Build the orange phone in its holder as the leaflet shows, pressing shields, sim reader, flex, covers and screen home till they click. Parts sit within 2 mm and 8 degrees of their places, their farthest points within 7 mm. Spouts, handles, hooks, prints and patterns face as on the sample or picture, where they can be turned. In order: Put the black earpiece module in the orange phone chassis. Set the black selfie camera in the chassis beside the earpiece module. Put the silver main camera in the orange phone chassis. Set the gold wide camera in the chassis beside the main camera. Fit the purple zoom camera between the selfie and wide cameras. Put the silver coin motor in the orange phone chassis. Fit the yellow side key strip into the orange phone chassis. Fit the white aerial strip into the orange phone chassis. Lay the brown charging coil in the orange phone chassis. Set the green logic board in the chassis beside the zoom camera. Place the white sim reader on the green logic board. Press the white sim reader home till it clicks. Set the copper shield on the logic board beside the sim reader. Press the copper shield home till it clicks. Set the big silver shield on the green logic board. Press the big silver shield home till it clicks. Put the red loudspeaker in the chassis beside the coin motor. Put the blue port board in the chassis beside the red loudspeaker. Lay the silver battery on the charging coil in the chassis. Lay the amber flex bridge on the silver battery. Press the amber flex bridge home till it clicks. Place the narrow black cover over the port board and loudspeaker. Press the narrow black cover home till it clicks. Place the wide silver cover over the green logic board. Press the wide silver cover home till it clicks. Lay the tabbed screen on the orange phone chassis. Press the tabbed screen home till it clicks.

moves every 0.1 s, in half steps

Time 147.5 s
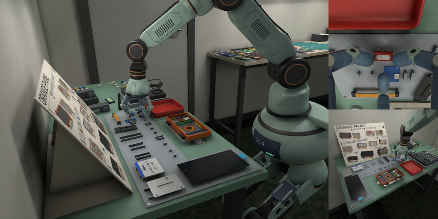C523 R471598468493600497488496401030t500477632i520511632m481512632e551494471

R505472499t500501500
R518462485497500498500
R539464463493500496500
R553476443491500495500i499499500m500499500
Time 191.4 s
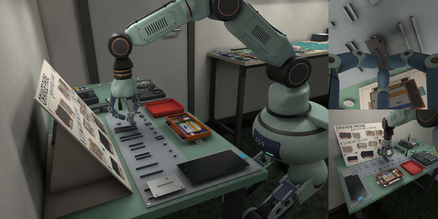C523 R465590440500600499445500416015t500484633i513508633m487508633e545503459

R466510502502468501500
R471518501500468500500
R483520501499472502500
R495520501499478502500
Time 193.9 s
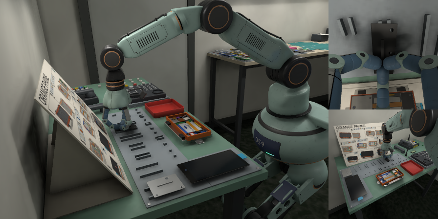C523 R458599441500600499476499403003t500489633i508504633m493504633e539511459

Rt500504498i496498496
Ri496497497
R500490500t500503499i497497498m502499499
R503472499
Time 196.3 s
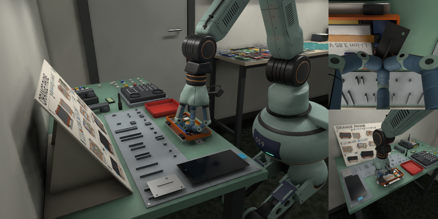C523 R518592420492600496488495401002t500490633i507505633m494504632e581477461

R500498500500498500500m502499498
R500496500501494498500
R498496499500486496500
R498498499499476495500
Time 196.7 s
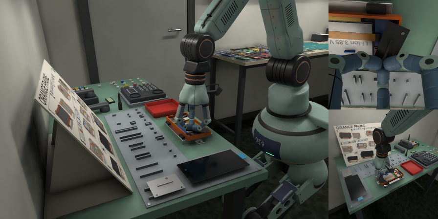C523 R518591420494600495496495400002t500490633i507505633m494504632e581477461

R498500499499472495500
R500500500499470495500
R500502500500472496500
R500502500500478496500
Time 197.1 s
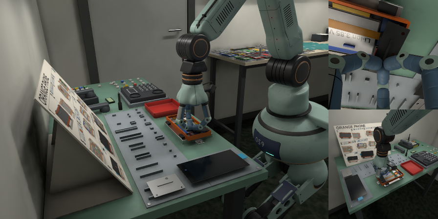C523 R518591420499600494515494401002t500490633i507505633m494504632e579478460

R500502500500484496500
R500502500499490497500
R500502500
hold
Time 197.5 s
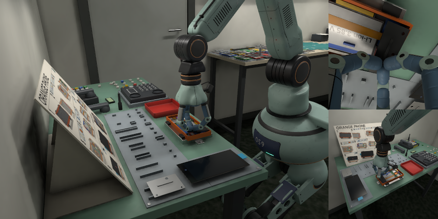C523 R518592420501600494524493403002t500490633i507505633m494504632e578478460

Ri497496498m503500499
hold
Rt500504498m502499499
R500502500504498498500
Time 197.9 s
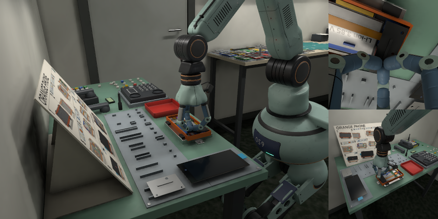C523 R518592420502600494524494403002t500490633i507505633m494504632e578478460

R498504499505496496500
R498504499
R500502500
hold
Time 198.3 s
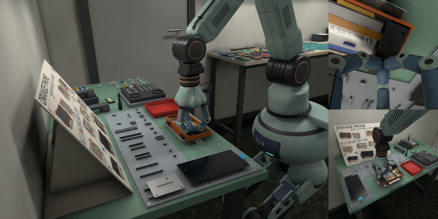C523 R518592420503600496525495403002t500490633i507505634m494504632e577479459

hold
R500500500500498500500
R502500501500496500500
hold
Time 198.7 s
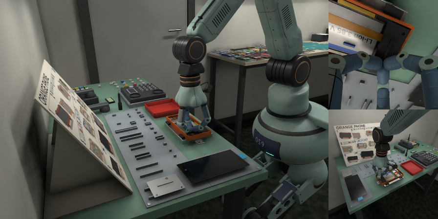C523 R519592420503600496527495404002t500490633i507505634m494504632e577479459

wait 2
R500502500
R500504500
R500504500
hold
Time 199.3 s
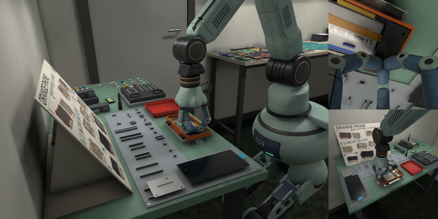C523 R519593420503600496527495404002t500490633i507505634m494504632e577479459

hold
R503500499501500498500
R502504501502500497500
R500506500503500495500
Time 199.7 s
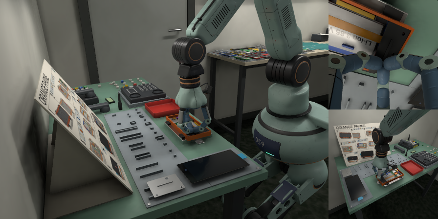C523 R519594420505600497527496404002t500490633i507505634m494504632e576479459

R500506500501500494500
R500506500501500494500
hold
R500502500
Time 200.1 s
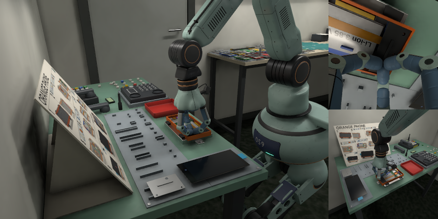C523 R519595420508600498527496404002t500490633i507505634m494504632e574481457

hold
hold
R500492500
R500486500
R500490500
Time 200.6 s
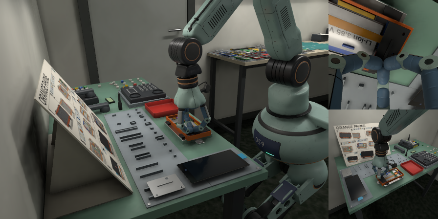C523 R519593420508600498527496404002t500490633i507505634m494504632e574480458

hold
hold
R500498500488498504500
R499494502478498510500
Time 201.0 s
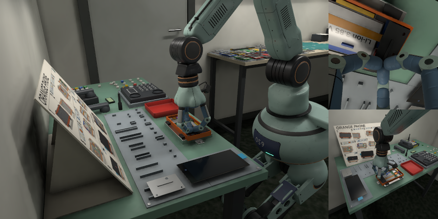C523 R519592420506599492528490404002t500490633i507505634m494504632e576480459

R498494503483498508500
R499498502
hold
hold
